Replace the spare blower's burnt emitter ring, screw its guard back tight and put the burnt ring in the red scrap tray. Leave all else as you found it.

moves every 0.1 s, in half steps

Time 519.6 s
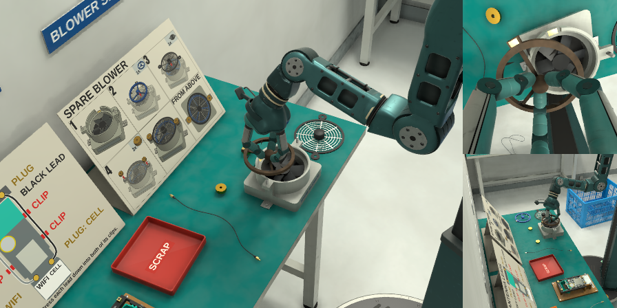C543 R501730494500600500598500520016t500485652i514508652m485509652e573681461

R438490455498484500500
R438490453500482500500i483491490m517491490
R438490453500482502500
R438492453498484502500
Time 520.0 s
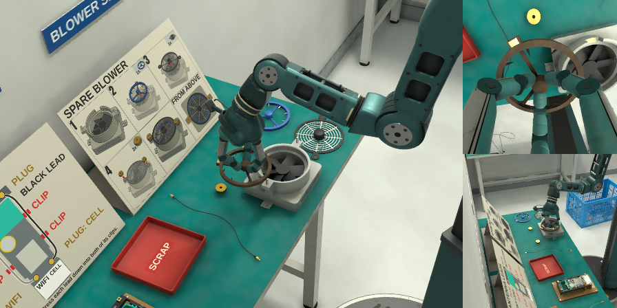C543 R488728484500600501595500532016t500485652i514508652m485509652e565680463

R436494453498484502500
R434494453500482500500
R436494453500482500500
R436492453498484502500
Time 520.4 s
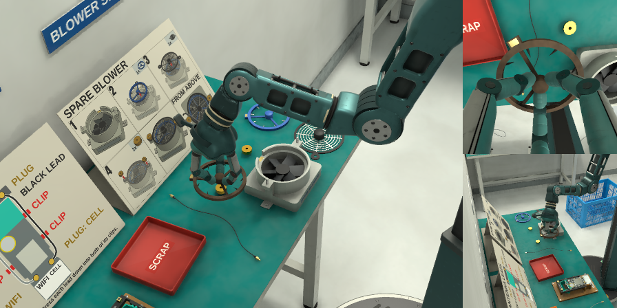C543 R474727473500600501590499544016t500485652i514508652m485509652e553678464

R436492451498486502500
R436494449500486500500
R436494449500484500500
R434494451500484502500
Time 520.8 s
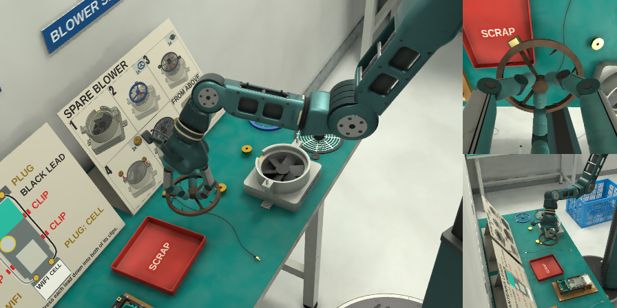C543 R460726462501600500584499553016t500485652i514508652m485509652e540673463

R434494453498486502500
R436496453498488502500
R440498455500488502500
R450498462500490500500
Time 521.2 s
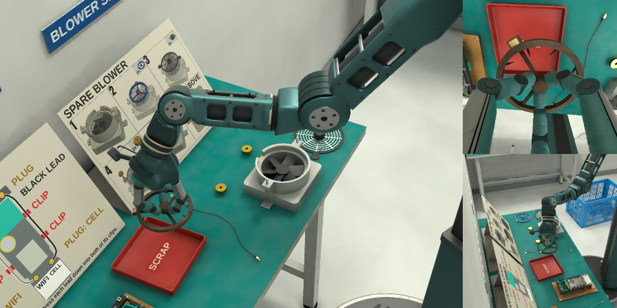C543 R446725452500600500579500562016t500485652i514508652m485509652e526665460

R464498474500492500500
R482498486
hold
hold
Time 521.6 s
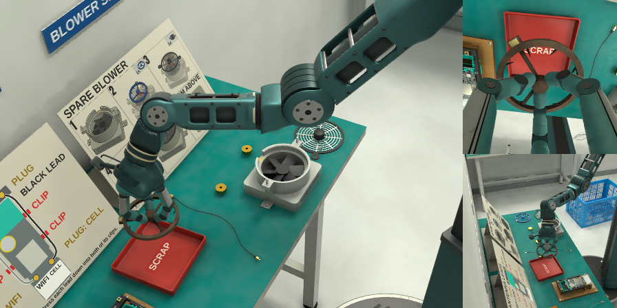C543 R441725448500600500577500564016t500485652i514508652m485509652e521661459

hold
R500502500
R498508500e500508500
R498522500e500522500
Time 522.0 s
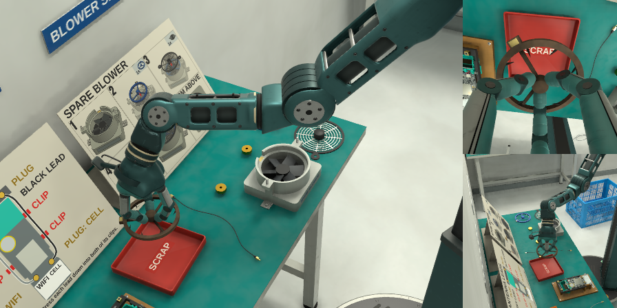C543 R441726448500600500577500564016t500485652i514508652m485509652e521661459

R500536500e502538500
R500546500e502544500
R500556500e500544500
R500554500e500544500
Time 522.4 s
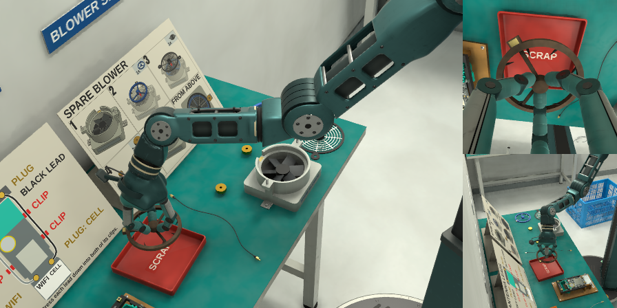C543 R442734448500600500577500564016t500485652i514508652m485509652e520670459

R500546500e502546500
R500542500e502546500
R502544500e502546500
R500542500e502544500
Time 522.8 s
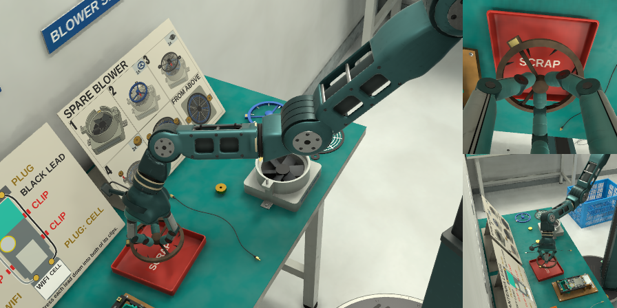C543 R442746448500600500577500564016t500485652i514508652m485509652e520679459

R500540500e502544500
R500532500e502544500
R500520500e502532500
hold
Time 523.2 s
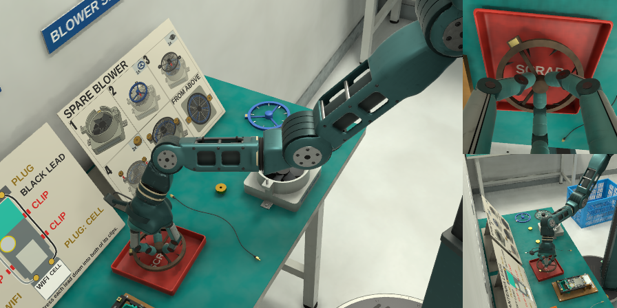C543 R441753448500600500577500564016t500485652i514508652m485509652e521688459

hold
hold
hold
hold
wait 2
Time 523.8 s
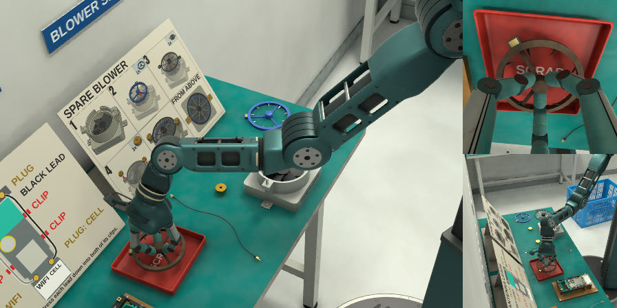C543 R441753448500600500577500564016t500485652i514508652m485509652e521688459

R500504502
R500506502
R500506502t500511495i483491490m517491490
R498506502
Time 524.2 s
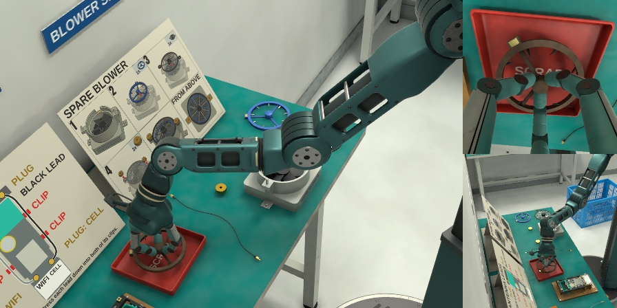C543 R441754448500600500577500564016t500485652i514508652m485509652e520688459

R498508502
R500506500i483492490m517491490
R502506500i483492490m517491490
R502506500i483492490m517491490
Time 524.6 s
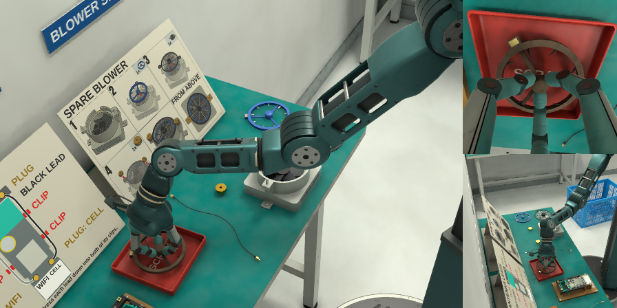C543 R441755449500600500577500564016t500484652i514508652m485509652e520688459

R500506500i483492490m517491490
R500506500i483492490m517491490
R500506500i483492490m517491490
R500508500i483492490m517491490
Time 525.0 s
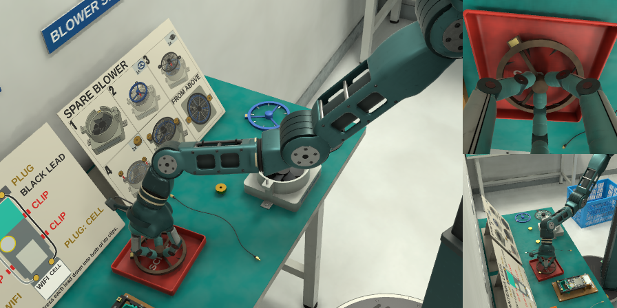C543 R441757449500600500577500564016t500484652i514508652m485509652e520687459

R500506500i483492491m517491490
R502506500i483492491m517491490
R500506500500500502500i483492490m517491490
R500508500i483492490m517491490
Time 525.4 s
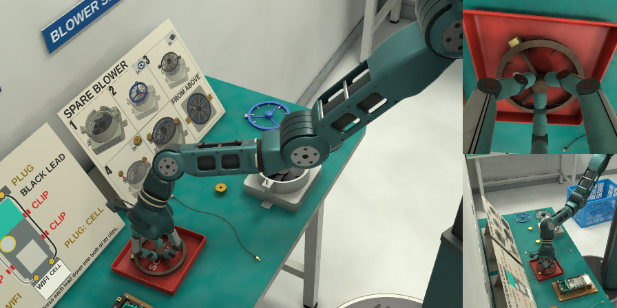C543 R441758449499600500577501564016t500484652i514508652m485509652e520687459

R500506500i483492490m517491490
R500506500i483492491m517491490
R500506500i483492491m517491490
R500500500i483492490m517491490
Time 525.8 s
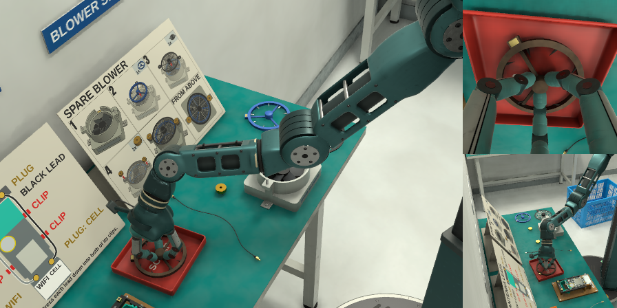C543 R441759449499600500577501564016t500484652i514508652m485509652e519687459

Ri483492490m517491490
R500500500i483492490m517491490
Ri483492490m517491490
Ri483492491
hold
Rt500510495i485492491m515492491
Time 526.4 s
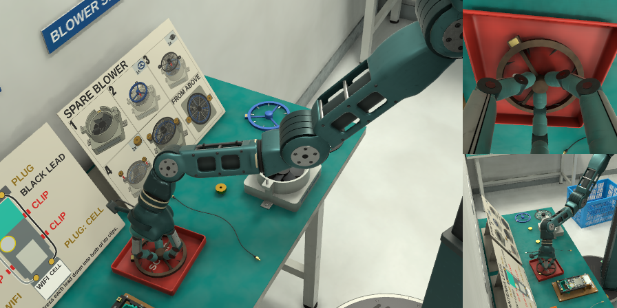C543 R441759449499600500577501564018t500483652i515509653m484509652e520687459

Rt500505498i493496497m507496497
Rt500499500i501500500m500500501
Rt500499500m499500500
Rt500498500i501501500m499501500
Ri501501499m498501499
Rt500496500i503502500m497502500
Rt500493500i507504500m493504500
Rt500492500i506503500m495503500
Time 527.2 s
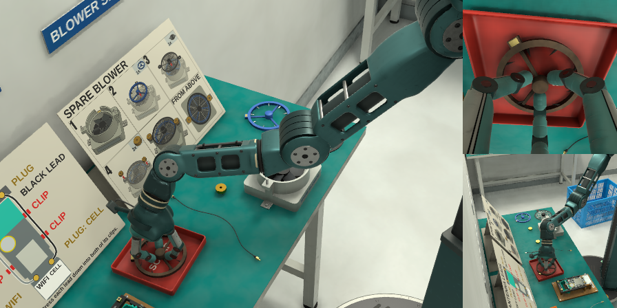C543 R441759449499600500577501564025t500480652i517510652m482511652e520687459

Rt500495500
Rt500499500
hold
hold
R500482500
